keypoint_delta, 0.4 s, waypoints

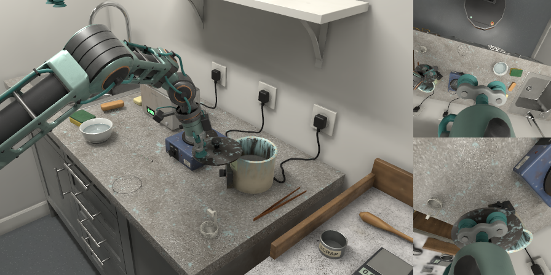R -16 578 887, 26 97 1, -4 0 100, 0. L -372 211 983, 0 100 0, -64 0 77, 40. Camera 735, 0 52 85, 100 0 0

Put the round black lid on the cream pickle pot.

R554503526497500501497500501 L500500500
